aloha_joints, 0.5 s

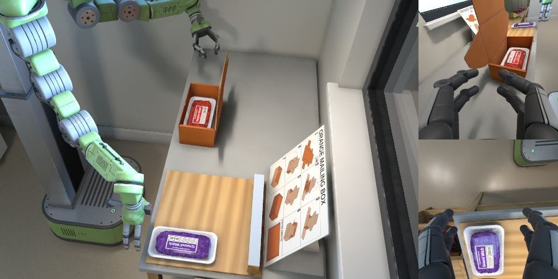R joints 43 16 27 60 47 -129 -84, 441 -529 855, -1 2 -100, 4 100 2, 124, tips 19 -70 147, 18 70 146, -18 70 146, -18 -70 147. L joints 38 -1 69 16 102 -115 16, 566 286 965, 46 -78 -42, -89 -41 -21, 34, tips 19 25 146, 18 -25 147, -18 -25 147, -18 25 146. Torso joints 753. Base. Camera 751 -1210 2104, -8 66 -75, 99 13 1
[0.658, -0.022, 1.211, 0.273, 1.786, -2.004, 0.272, 0.27, 0.019, 0.025, 0.146, 0.018, -0.025, 0.147, -0.018, -0.025, 0.147, -0.018, 0.025, 0.146, 0.749, 0.275, 0.470, 1.040, 0.822, -2.257, -1.470, 0.98, 0.019, -0.070, 0.147, 0.018, 0.070, 0.146, -0.018, 0.070, 0.146, -0.018, -0.070, 0.147, 0.753, 0.000, 0.000, 0.000]

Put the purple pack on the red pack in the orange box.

[0.658, -0.021, 1.210, 0.273, 1.787, -2.004, 0.271, 0.27, 0.019, 0.025, 0.146, 0.018, -0.025, 0.146, -0.018, -0.025, 0.147, -0.018, 0.025, 0.146, 0.752, 0.374, 0.329, 0.965, 0.693, -2.043, -1.628, 0.99, 0.019, -0.071, 0.147, 0.018, 0.070, 0.147, -0.018, 0.070, 0.146, -0.018, -0.070, 0.147, 0.753, 0.000, 0.000, 0.000]
